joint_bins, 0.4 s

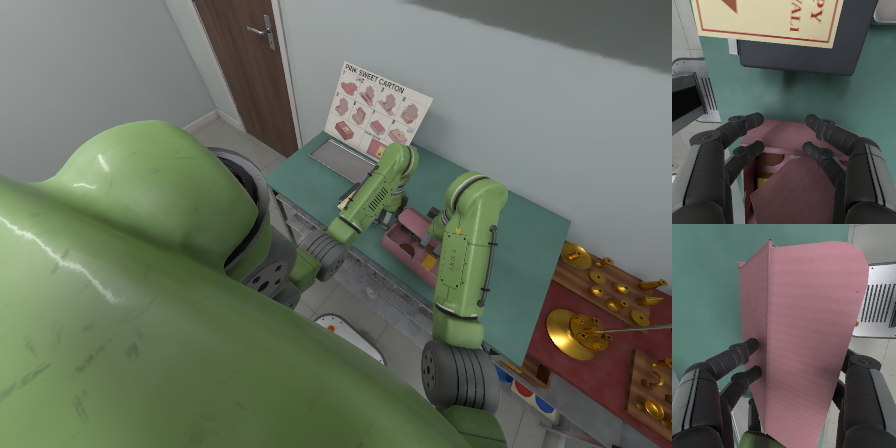R joints -30 -15 76 61 116 144 -29, 479 2 981, 21 0 -98, -98 1 -21, 53, tips 18 -35 146, 18 34 147, -18 35 147, -18 -35 147. L joints -2 -5 53 65 128 147 -55, 509 159 886, -1 -11 -99, 100 0 -1, 45, tips 18 31 146, 18 -30 146, -18 -31 146, -18 31 147. Torso joints 724. Base. Camera 83 43 1553, 38 31 -87, 64 -77 0

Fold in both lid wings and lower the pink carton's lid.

123 123 131 129 119 137 140 124 128 125 128 128 134 128 128 132 128 128 122 128 126 132 132 119 128 129 109 91 128 128 128 128 128 128 128 128 128 128 128 128 128 128 128 128
